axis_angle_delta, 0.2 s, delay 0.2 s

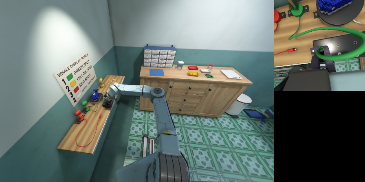R 701 186 64, 28 52 -80, 88 -47 1, 11. Base. Head -21 40. Camera 18 153 711, 71 -28 -64, -37 -93 0

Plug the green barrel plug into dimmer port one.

position: 0.0 0.0 -1.3; rotation: -0.46 0.89 0.03 0.4; gripper: 0.0
base: 0.0 0.0 0.0
